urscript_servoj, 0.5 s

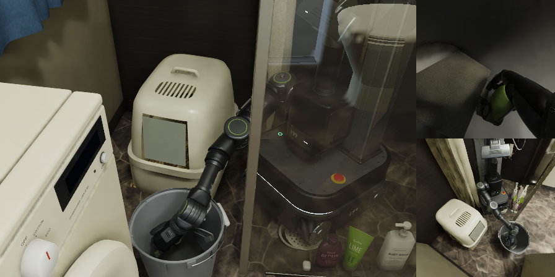R joints 77 -5 74 26 62 67 -147, 625 -46 102, -22 -46 -86, 97 0 -25, 12, tips 19 31 98, 21 69 98, 6 49 62, -12 46 56, -26 45 52. Torso joints 74. Camera 972 710 1241, -43 -64 -64, -83 56 0
servoj([1.3430, -0.0941, 1.2919, 0.4602, 1.0885, 1.1679, -2.5702])
rq_move(218)
set_thumb([0.019, 0.031, 0.098])
set_index([0.021, 0.069, 0.098])
set_middle([0.006, 0.049, 0.062])
set_ring([-0.012, 0.046, 0.056])
set_little([-0.026, 0.045, 0.052])
set_torso([0.074])

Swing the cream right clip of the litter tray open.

servoj([1.3432, -0.0916, 1.2912, 0.4636, 1.0878, 1.1679, -2.5685])
rq_move(189)
set_thumb([0.018, 0.024, 0.097])
set_index([0.020, 0.076, 0.098])
set_middle([0.006, 0.049, 0.067])
set_ring([-0.012, 0.046, 0.059])
set_little([-0.026, 0.044, 0.055])
